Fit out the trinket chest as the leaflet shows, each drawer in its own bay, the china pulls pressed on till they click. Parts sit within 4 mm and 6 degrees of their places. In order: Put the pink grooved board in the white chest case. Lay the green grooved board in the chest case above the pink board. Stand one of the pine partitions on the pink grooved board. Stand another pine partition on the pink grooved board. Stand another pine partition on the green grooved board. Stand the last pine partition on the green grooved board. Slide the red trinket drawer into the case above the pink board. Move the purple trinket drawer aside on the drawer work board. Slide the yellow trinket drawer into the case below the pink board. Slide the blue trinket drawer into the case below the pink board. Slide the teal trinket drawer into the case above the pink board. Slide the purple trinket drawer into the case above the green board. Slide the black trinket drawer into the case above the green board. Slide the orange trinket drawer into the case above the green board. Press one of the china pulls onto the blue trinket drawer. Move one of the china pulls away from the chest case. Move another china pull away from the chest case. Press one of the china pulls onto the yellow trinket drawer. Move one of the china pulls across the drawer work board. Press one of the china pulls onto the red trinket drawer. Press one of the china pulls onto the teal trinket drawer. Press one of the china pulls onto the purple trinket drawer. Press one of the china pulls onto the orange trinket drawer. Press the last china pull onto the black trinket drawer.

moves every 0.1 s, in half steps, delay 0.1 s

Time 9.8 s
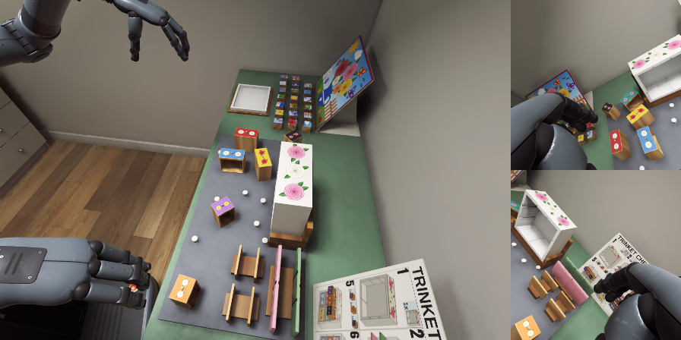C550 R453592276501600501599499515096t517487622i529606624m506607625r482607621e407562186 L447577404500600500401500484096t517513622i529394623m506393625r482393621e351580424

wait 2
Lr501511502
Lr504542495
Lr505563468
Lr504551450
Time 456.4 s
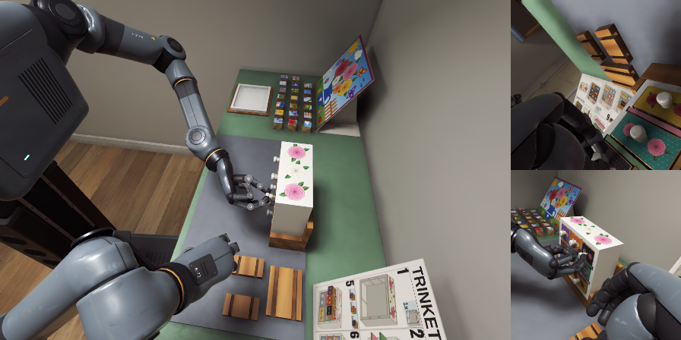C550 R484623298482591538589499545025t517526623i525568624m506568624r487540566e395626258 L513635340598505480520465592006t516465623i524443624m506443624r486457556e436599447

L499496503
L500494500
L501494497
hold
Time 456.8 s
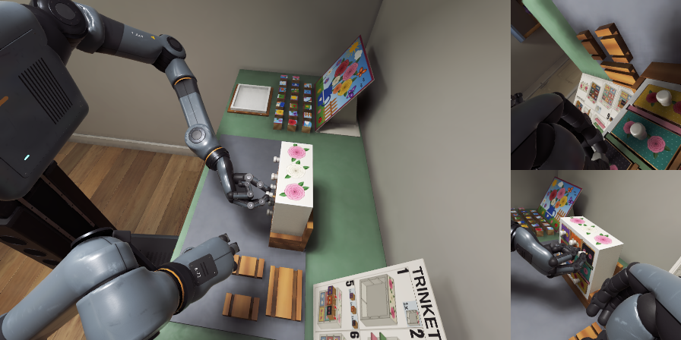C550 R484623298482591538589499545025t517526623i525568624m506568624r487540566e395626258 L513634340598505480520465592006t516465623i524443624m506443624r486457556e436598447

L501502497
L503504498
hold
hold
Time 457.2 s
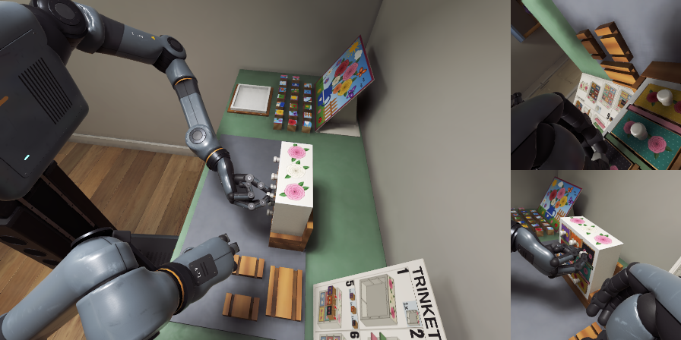C550 R484623298482591538589499545025t517526623i525568624m506568624r487540566e395626258 L513634339598505480520465592006t516465623i524443624m506443624r486457556e436599447

hold
L506500499
L513500499
L515500498
L515500498
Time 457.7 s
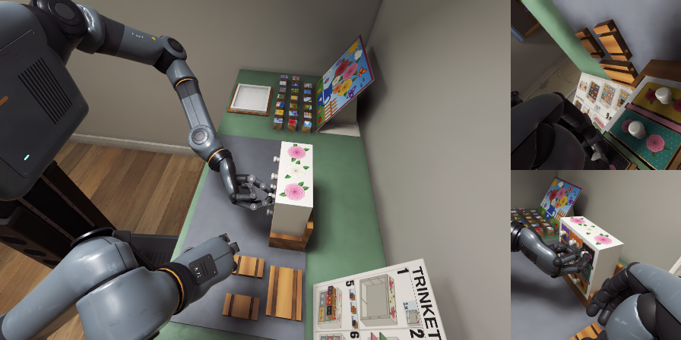C550 R484623298482591538589499545025t517526623i525568624m506568624r487540566e395626258 L515635339598505480520465592006t516465623i524443624m506443624r486457556e437599446

L519500500
L522500498
L522500498
Lt505468485i499517493
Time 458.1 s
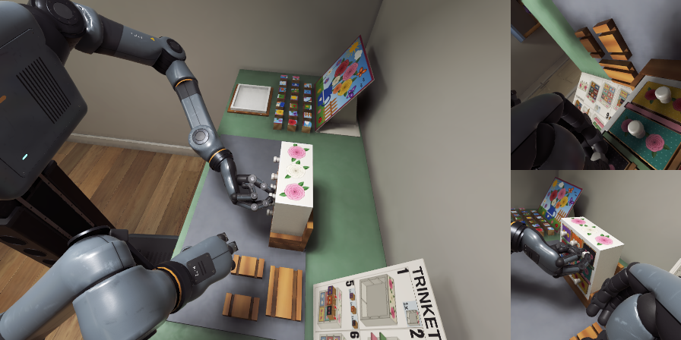C550 R483622298482591538589499545025t517526623i525568624m506568624r487540566e395626258 L515635339598505480520466592006t516466623i524443624m506443624r486457556e437600446

L522500498
L521500499
L514500501
L507500500
L500500500
L494500501
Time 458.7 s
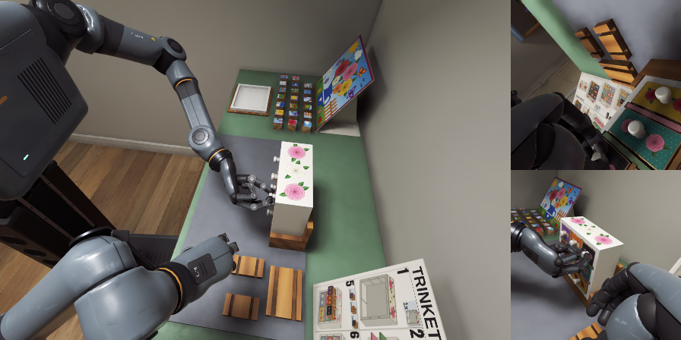C550 R484623298482591538589499545025t517526623i525568624m506568624r487540566e395626258 L515635339598505480520465592006t516465623i524443624m506443624r486457556e437599446

L491500501
L491498501
L494498501
hold
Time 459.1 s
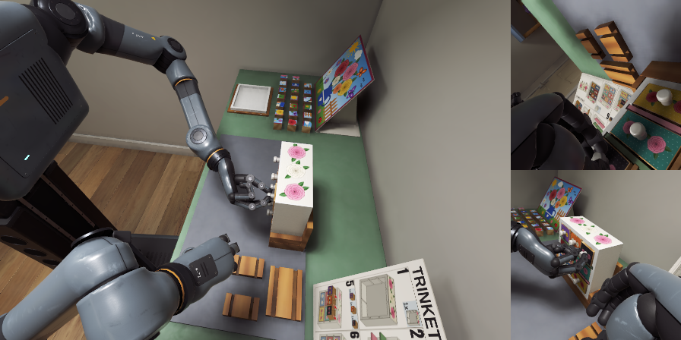C550 R484623298482591538589499545025t517526623i525568624m506568624r487540566e395626258 L513634339598505480520465592006t517465623i524443625m506443624r486457556e436599447

hold
hold
L503500498
L508500498
L509500499
